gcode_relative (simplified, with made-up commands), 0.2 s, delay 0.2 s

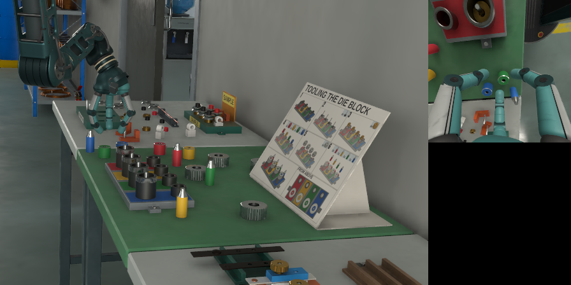R 308 238 894, 0 0 -100, -81 59 0, 46, tips 0 -31 153, 27 16 152, -27 15 152. Base. Camera -14 -1561 1296, 32 92 -23, 95 -31 6

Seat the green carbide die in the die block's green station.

G91 G1 X-1.3 Y6.8 Z-8.8 A0.0 B0.0 C0.4 S46.0
